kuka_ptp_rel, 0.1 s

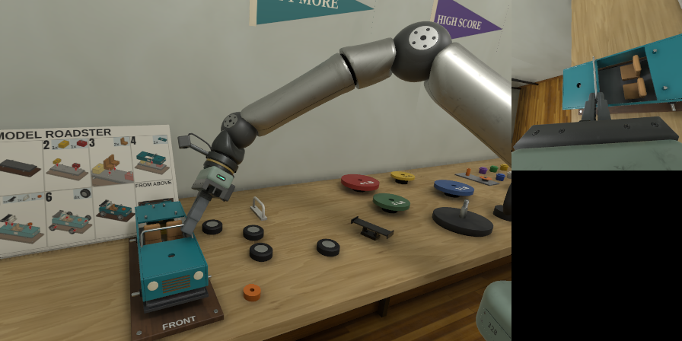R joints 42 48 35 83 18 46 -54, 682 -87 966, 34 53 -77, 46 -81 -36, 3. Torso joints 517. Base. Camera 504 402 1250, 10 -95 -31, -99 -11 3

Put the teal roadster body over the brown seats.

PTP_REL {A1 0.73, A2 0.25, A3 0.56, A4 0.63, A5 0.40, A6 -0.67, A7 -0.96}
GRIP(0.2)
